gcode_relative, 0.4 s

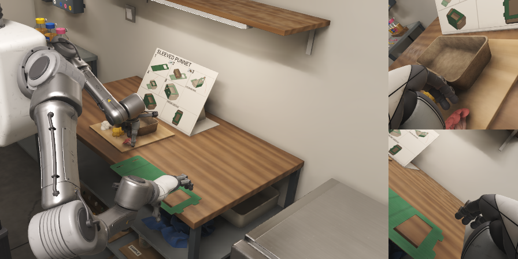R 318 -403 73, 40 -2 -91, 91 -6 41, 104, tips 8 -18 128, 25 121 130, 7 121 131, -11 122 127. L 594 3 33, 1 2 -100, -64 -76 -2, 61, tips 12 -12 134, 26 -89 135, 6 -89 135, -11 -43 71. Base. Camera -560 -1036 903, 74 48 -47, 57 -82 6

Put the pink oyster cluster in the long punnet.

T2 G91 G1 X0.2 Y-0.3 Z-5.3 A0.0 B0.0 C0.0 S60.6
T2 M100 (thumb) 0.1 -1.1 0.0
T2 M100 (middle) 0.0 1.1 0.0
